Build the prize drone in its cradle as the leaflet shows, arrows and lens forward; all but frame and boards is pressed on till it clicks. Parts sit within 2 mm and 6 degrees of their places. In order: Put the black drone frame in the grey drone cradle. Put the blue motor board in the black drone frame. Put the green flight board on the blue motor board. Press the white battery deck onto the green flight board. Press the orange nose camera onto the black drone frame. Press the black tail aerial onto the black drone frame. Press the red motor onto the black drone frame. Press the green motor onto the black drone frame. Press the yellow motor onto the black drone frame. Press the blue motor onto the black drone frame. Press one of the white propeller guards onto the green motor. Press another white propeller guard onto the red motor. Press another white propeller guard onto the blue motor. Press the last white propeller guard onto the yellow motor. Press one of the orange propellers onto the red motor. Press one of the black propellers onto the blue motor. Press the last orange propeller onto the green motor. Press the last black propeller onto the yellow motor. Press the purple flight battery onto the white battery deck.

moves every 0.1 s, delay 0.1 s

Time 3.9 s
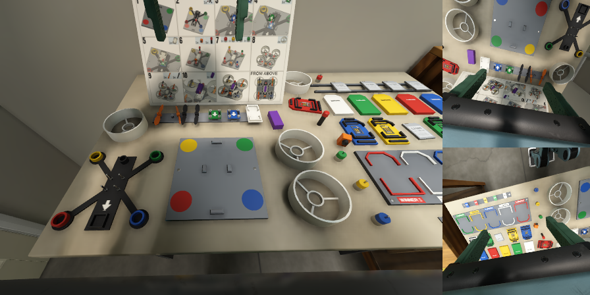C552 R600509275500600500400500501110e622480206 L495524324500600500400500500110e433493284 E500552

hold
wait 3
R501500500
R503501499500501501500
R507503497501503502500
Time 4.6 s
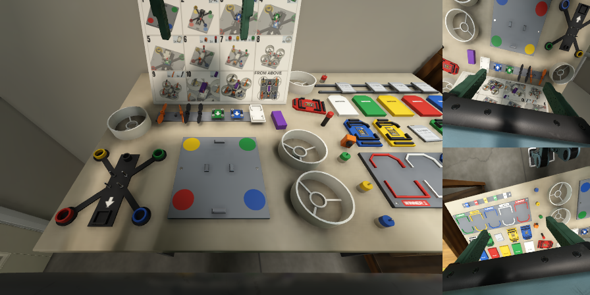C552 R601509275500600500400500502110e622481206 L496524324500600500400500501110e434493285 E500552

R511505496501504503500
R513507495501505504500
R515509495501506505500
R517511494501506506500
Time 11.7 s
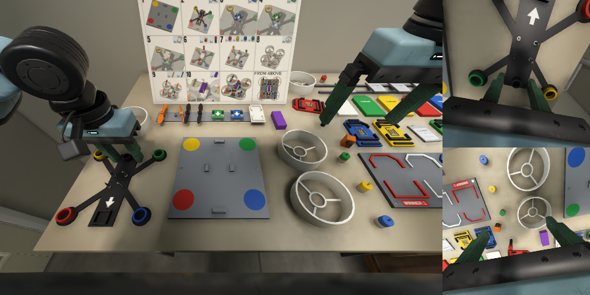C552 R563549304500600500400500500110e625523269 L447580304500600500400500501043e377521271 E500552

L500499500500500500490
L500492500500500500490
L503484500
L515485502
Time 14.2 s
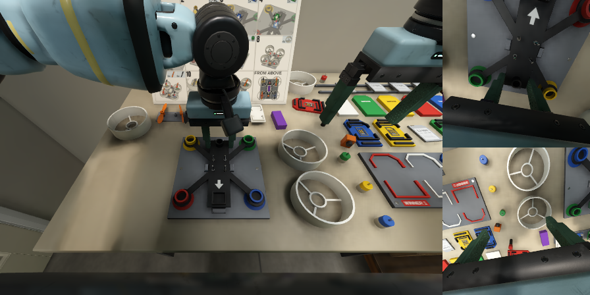C552 R563549304500600500400500500110e625523269 L501576311500600500400500501043e426515295 E500552

hold
L500501500
hold
hold
L500501500500499500512
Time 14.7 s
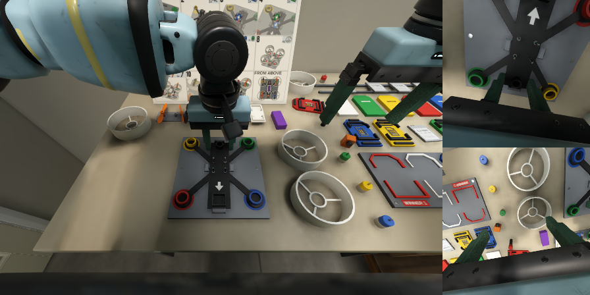C552 R563549304500600500400500500110e625523269 L501578311500600500400500501043e426515295 E500552

hold
hold
hold
R493502505500500500491e495493503 L500490500
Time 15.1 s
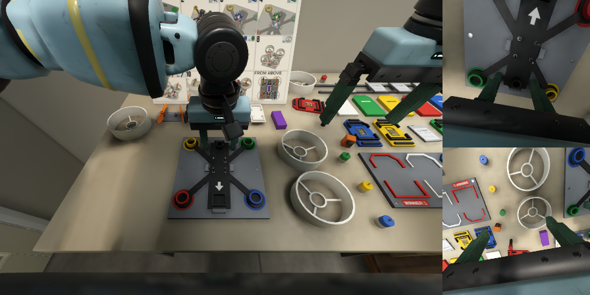C552 R563549304500600500400500500110e625523269 L501578311500600500400500500055e426515295 E500552

R480506515e486487510 L500472500e499485495
R469509523500500500480e477490520 L491467503500502500500e492482492
R464510526 L476478507500504500500
R462511528500501500469 L463488510499505500507
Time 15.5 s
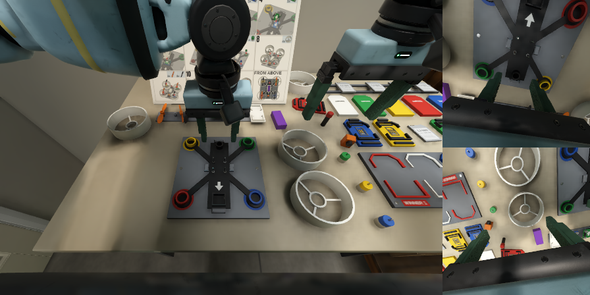C552 R553552311500600500400500500110e615519277 L498568312500600501400500502055e421510292 E500552

R461511529 L455492513500506500500
R461512529501500501464 L451493514500507500508
R461512529 L450494514500507500500e462504486
R462512529501500500482 L451494514500507500509e465502484
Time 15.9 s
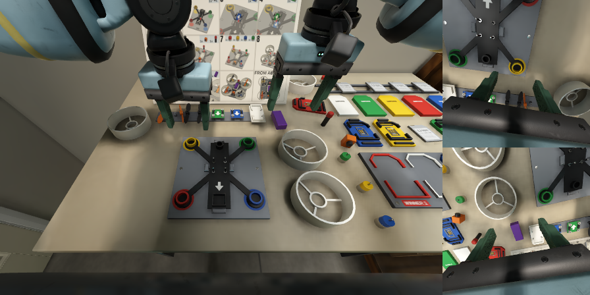C552 R536557324500600500400500501069e599521288 L478564318500600500401500512070e404512287 E500552

R462511529 L451494514500507500500e468504484
R462513528500500500490 L450494514500507501508e470507484
R464514527 L451494514500506501500e473507484
R472516521 L451494514500506500508e476505484
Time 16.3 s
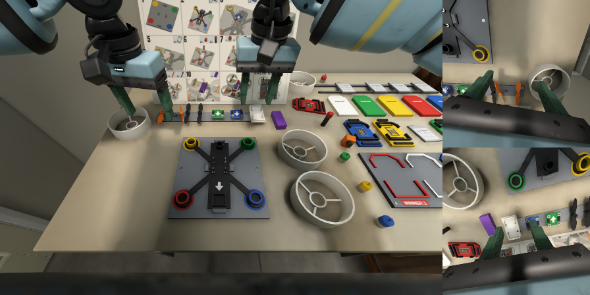C552 R520562337501600499400501501047e579522295 L456561324500600500403500523087e391515280 E500552

R485519511 L451493513500507500500e478504484
R495517504 L454494512500507501515e482504486
R499509502 L458495512500506501500
R500502501501500500497 L470497509500504500500
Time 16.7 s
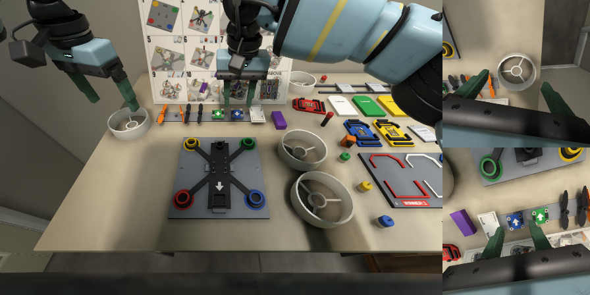C552 R513570342501600500400501501047e575526296 L435559330500600500405500533110e382517274 E500552

R500500500 L487498504
L498499501
R501500500
hold
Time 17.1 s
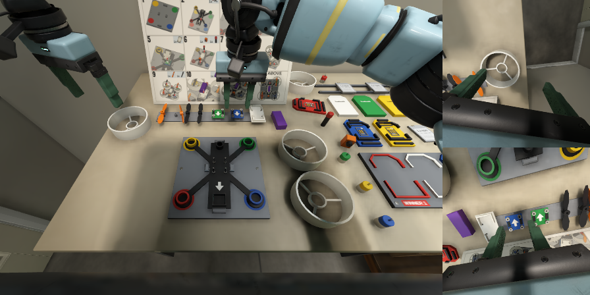C552 R513570342501600501400501501044e575526296 L429558332501600500406500535110e381518273 E500552

hold
hold
hold
R501507500499500501500
R502514500
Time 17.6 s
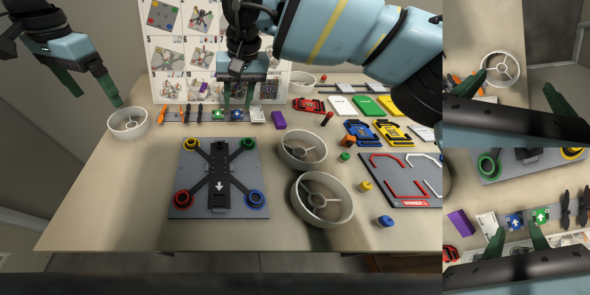C552 R514571342500600500400500501044e575526296 L430558332500600500406500535110e381518273 E500552

R501516501
R500513500
R500508499
R500504500
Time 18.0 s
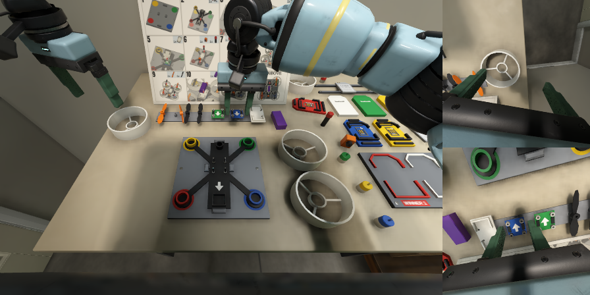C552 R514577342500600500400500501044e576529296 L430558332500600500406500535110e381517273 E500552

hold
hold
R500499500500501500460
R500499500500501500460
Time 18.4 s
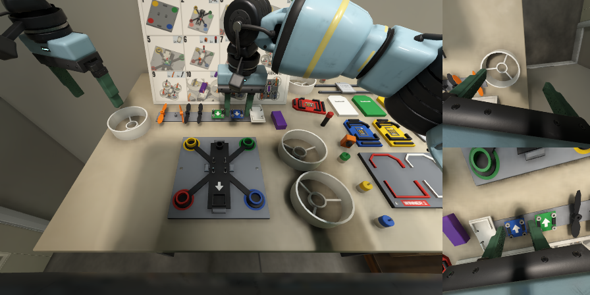C552 R514577342500600500400500502040e576529296 L430558332500600500406500535110e381517273 E500552

R500500500500500500460
hold
R500499500
R500492500
R499485498
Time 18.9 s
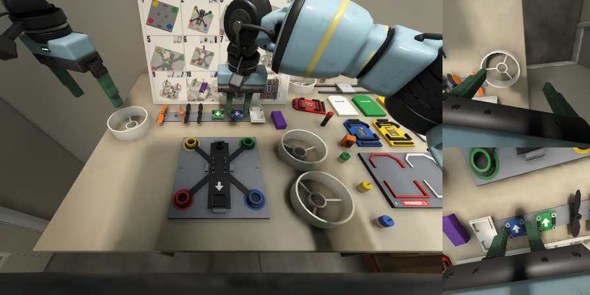C552 R514576342500600500400500502035e576529296 L430558332500600500406500535110e381518273 E500552

R496484484
R491487468
R489489458e510490497
R487491452e507489497 Le500500500
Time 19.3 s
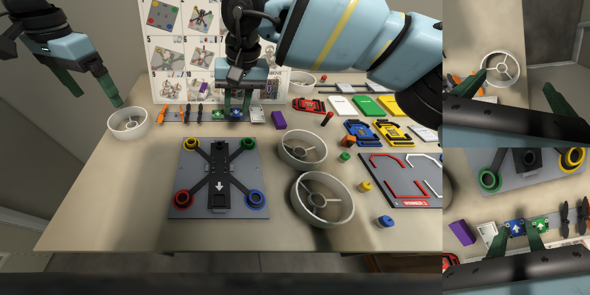C552 R511570333500600500400500502035e579525295 L430558332500600500406500535110e381517273 E500552

R486492449
R486493450
R486494450
R486497452499500499500
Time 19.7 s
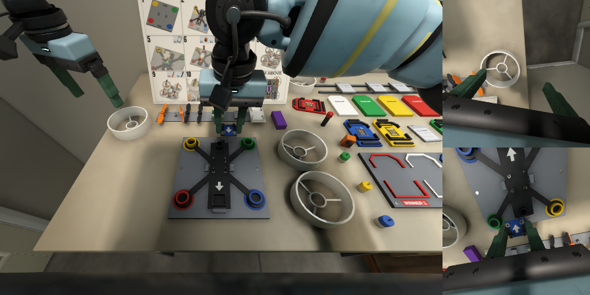C552 R505567311500600501400500502035e580522294 L430558332500600500406500535110e381518273 E500552

R490504464
R494510479
R497509491e500500500
R498504496e499499500
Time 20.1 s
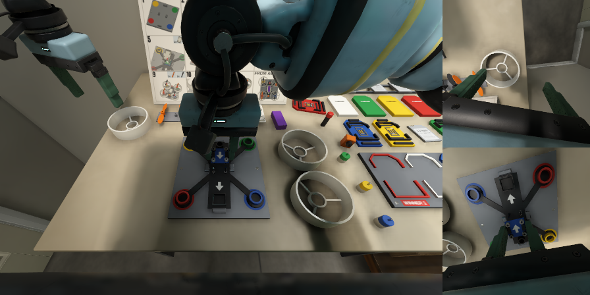C552 R501569297501600500400501502035e577521295 L430558332500600500406500535110e381518273 E500552

hold
R500501500
hold
R500500500 L500500500
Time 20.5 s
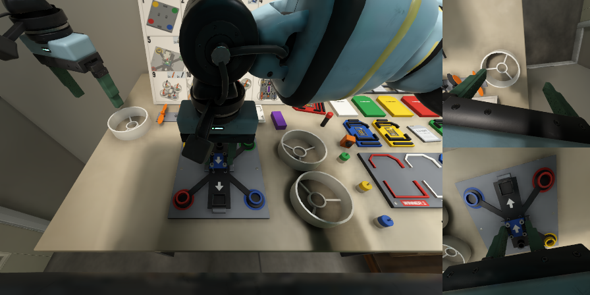C552 R501570297501600500400501502035e577522295 L430558332500600500406500535110e381518273 E500552

hold
hold
R501502501
R502504502500499500500
R501504501
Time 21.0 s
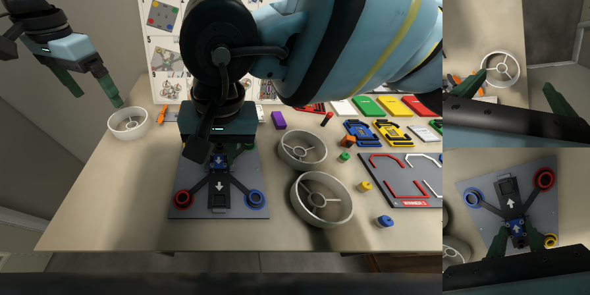C552 R501570297501600500400501502035e578522295 L430558332500600500406500535110e381518273 E500552

R500504500
R500505500
R500506500
R500504500
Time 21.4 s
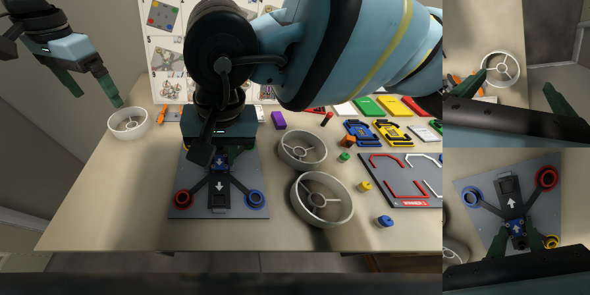C552 R501572297501600500400501501035e578523295 L430558332500600500406500535110e381518273 E500552

R500502500
hold
hold
R500503500
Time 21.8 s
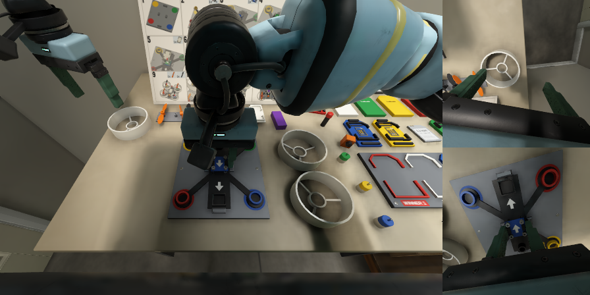C552 R501573297501600500400501501035e578524295 L430558332500600500406500535110e381518273 E500552

R500505500
R500506500
R500506500
R500504500
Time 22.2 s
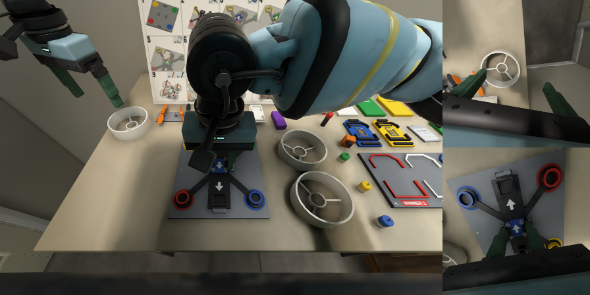C552 R501576297501600500400501501035e578525296 L430558332500600500406500535110e381518273 E500552

R500502500500500500510
R500501500
hold
hold
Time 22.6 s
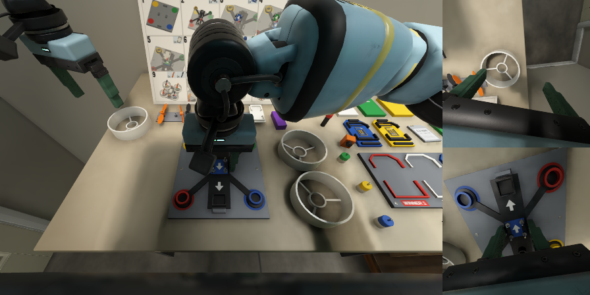C552 R501576297501600500400501501045e578525296 L430558332500600500406500535110e381518273 E500552

R500498500
R500489500
R500481503
R499482516
R499488532
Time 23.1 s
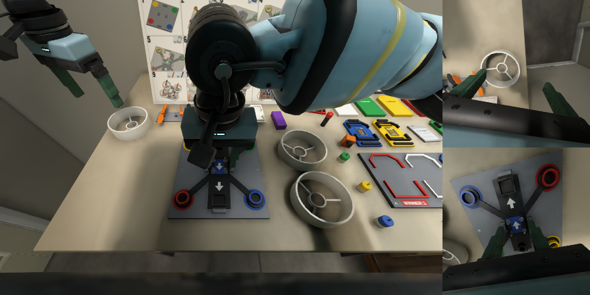C552 R501571299500600500400500501045e577523295 L430558332500600500406500535110e381518273 E500552

R499493544e495497500
R499496551
R499496552
R498497553
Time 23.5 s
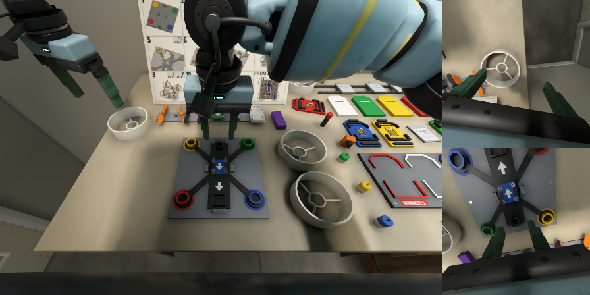C552 R501568318501600499400501501045e573523296 L430558332500600500406500535110e381518273 E500552

R498499552
R499502548
R499509533502501500500
R499516517
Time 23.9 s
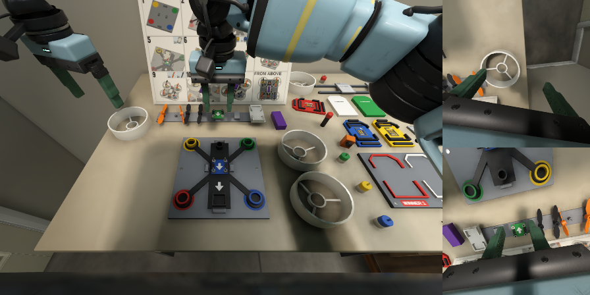C552 R501568339501600499400501501045e563525297 L430558332500600500406500535110e381518273 E500552

R500512506
R500505502
hold
hold
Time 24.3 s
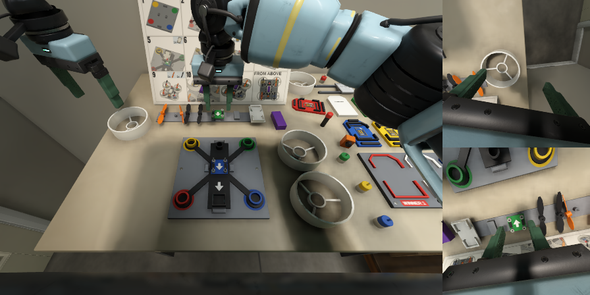C552 R500572342501600500400501502045e562526297 L430558332500600500406500535110e381518273 E500552

hold
hold
R500506500499499501500
R499511500
R500513500
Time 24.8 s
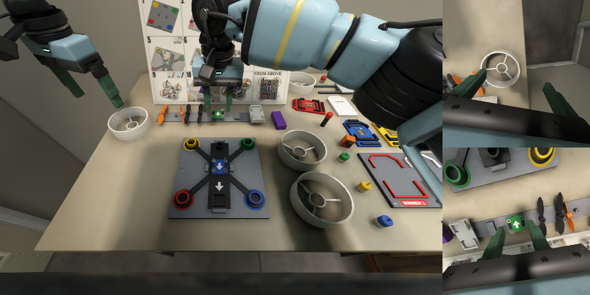C552 R500574342500600500400500501045e563528297 L430558332500600500406500535110e381518273 E500552

R500511500
R500507500
R500503500
hold
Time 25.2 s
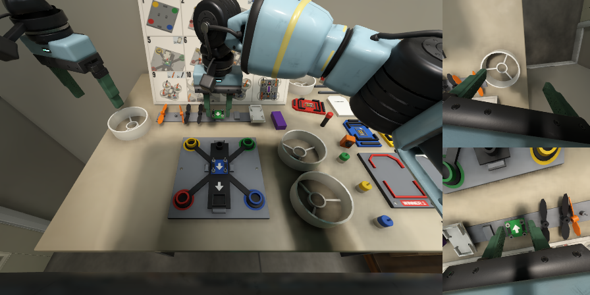C552 R500578342500600500400500501045e563530298 L430558332500600500406500535110e381518273 E500552

hold
R500500501500500500460
R500500501500500500460
R500500500500500500460
R500500500500500500490
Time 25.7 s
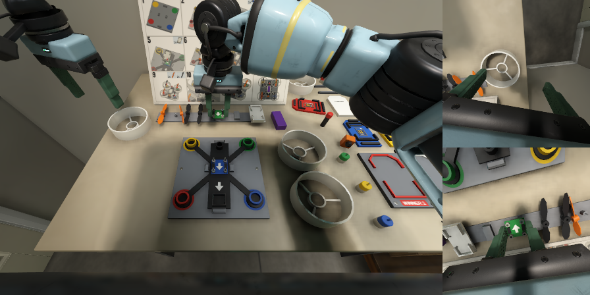C552 R500578342500600500400500501035e563530298 L430558332500600500406500535110e381518273 E500552

R500499500500500500490
R500492500500500500490
R500484497
R500484484
R501488469
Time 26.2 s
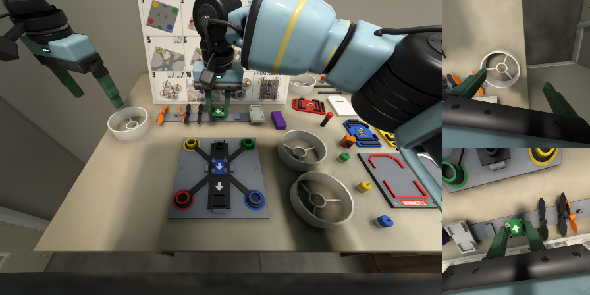C552 R500573341500600500400500501035e565527297 L430558332500600500406500535110e381518273 E500552

R502490458
R502491452e521490497 Le500501500
R501493449
R501494449
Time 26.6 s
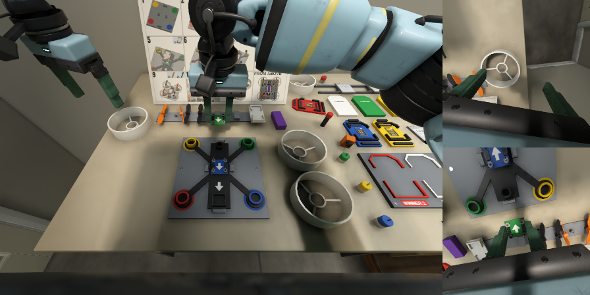C552 R501569322500600501400500501035e574523296 L430558332500600500406500535110e381518273 E500552

R502494449
R502497452499500499500
R501504465
R500510480
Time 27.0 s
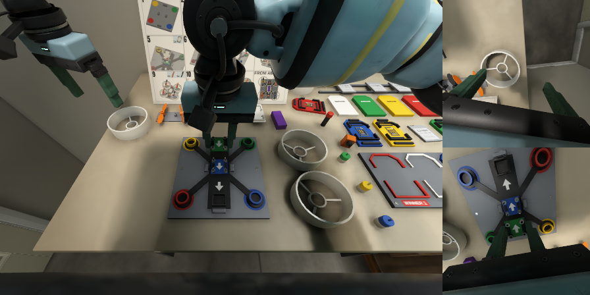C552 R501567301500600501400500501035e577521295 L430558332500600500406500535110e381517273 E500552

R500510491
R500505496
R500502498
hold
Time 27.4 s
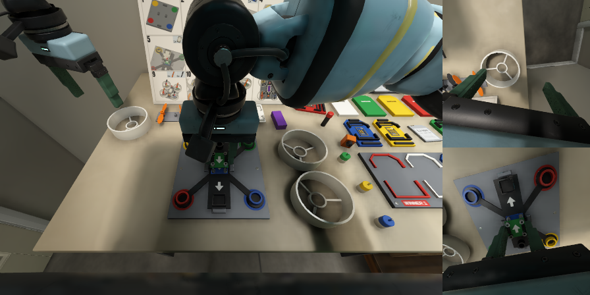C552 R501570297500600500400500501035e578523295 L430558332500600500406500535110e381517273 E500552

hold
hold
R500501501
R500502501500501500500e501496499
R500503500e502497499
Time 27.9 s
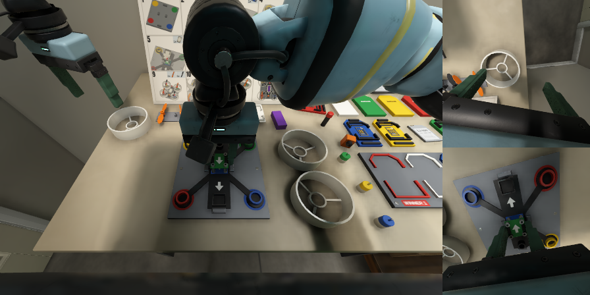C552 R501571297500600500400500502035e578522295 L430558332500600500406500535110e381517273 E500552

R500503500e500500500
R500505500e500504501
R500506500
hold
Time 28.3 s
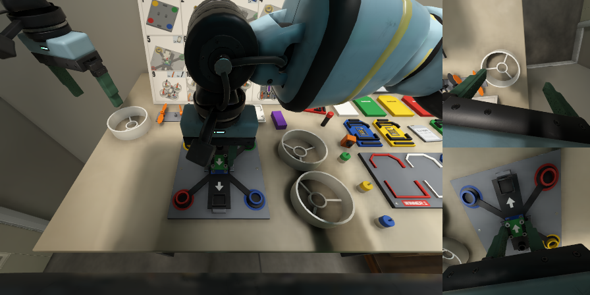C552 R501573297500600500400500502035e578523295 L430558332500600500406500535110e381517273 E500552

hold
R500500500
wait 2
R500502500
R500504500
R500504500
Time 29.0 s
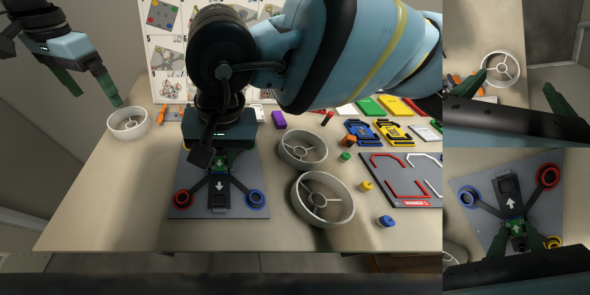C552 R501574297500600500400500502035e578524295 L430558332500600500406500535110e381517273 E500552

R500502500500500500510
hold
hold
hold
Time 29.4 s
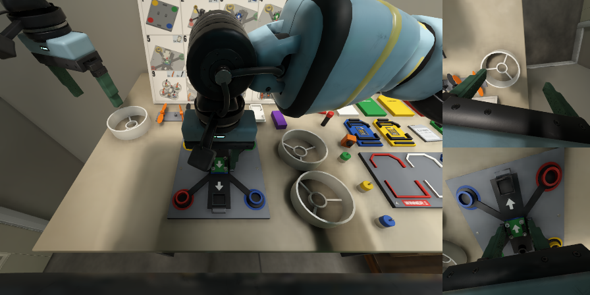C552 R501575297500600500400500502045e578524295 L430558332500600500406500535110e381517273 E500552

R500498500
R500489500
R501480502
R508482513
